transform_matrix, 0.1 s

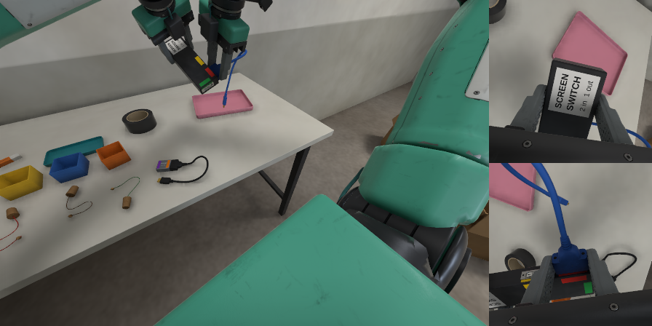R 542 -274 270, 36 5 -93, -93 -10 -36, 39. L 652 -223 295, 50 -30 -81, 1 -93 36, 56. Camera 119 -49 421, 55 -40 -73, -59 -81 0
right matrix: 0.115 -0.927 0.356 0.542 -0.993 -0.103 0.052 -0.274 -0.011 -0.360 -0.933 0.270; gripper: 0.039
left matrix: 0.866 0.013 0.500 0.652 0.188 -0.934 -0.302 -0.223 0.464 0.356 -0.811 0.295; gripper: 0.056

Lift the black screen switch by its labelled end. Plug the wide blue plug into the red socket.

right matrix: 0.123 -0.922 0.366 0.543 -0.992 -0.110 0.057 -0.273 -0.013 -0.370 -0.929 0.272; gripper: 0.029
left matrix: 0.869 0.031 0.494 0.647 0.210 -0.927 -0.310 -0.227 0.449 0.373 -0.812 0.295; gripper: 0.046
